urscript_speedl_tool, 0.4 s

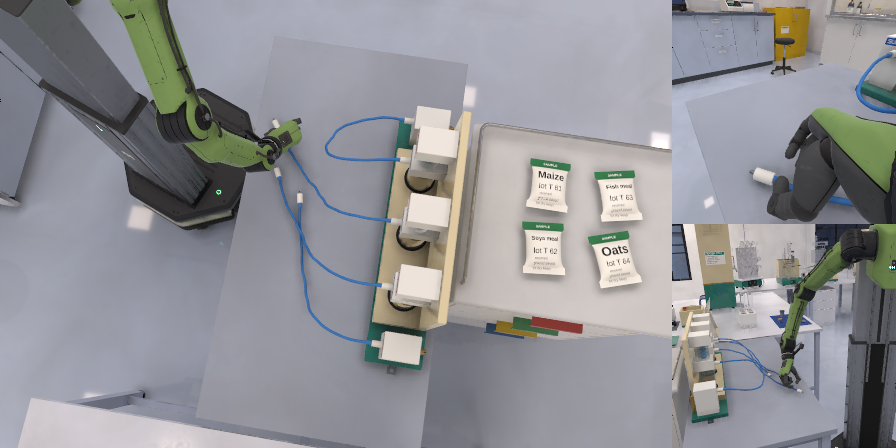R -167 1504 623, -26 86 44, 89 2 46, 14, tips 17 26 107, 17 67 108, 6 43 74, -10 40 66. Base. Camera 1533, -1 97 22, 100 1 0

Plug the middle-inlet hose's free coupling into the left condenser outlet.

speedl(in_tool([0.005, -0.004, 0.076, -0.08, -0.07, 0.03]), a=5)
rq_move(217)
set_thumb([0.000, 0.000, 0.000])
set_index([0.000, 0.000, 0.000])
set_middle([0.000, 0.000, 0.000])
set_ring([0.000, 0.000, 0.000])
set_base([0.000, 0.000, 0.000])
